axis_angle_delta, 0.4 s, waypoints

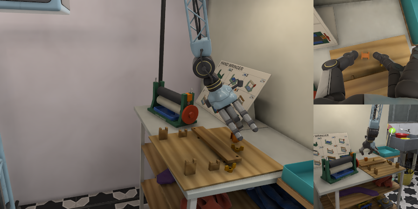R 779 217 93, 54 -16 -83, -24 -97 4, 42, tips 0 -34 176, 30 124 157, 0 31 178, -30 124 157. Camera 203 -541 471, 28 90 -33, 96 -29 3

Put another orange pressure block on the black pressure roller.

position: 0.0 -0.2 -4.2; rotation: -0.06 0.25 0.96 0.5; gripper: 4.3; thumb: 0.0 0.0 0.0; index: 0.0 0.0 0.0; middle: 0.0 0.0 0.0; ring: 0.0 0.0 0.0
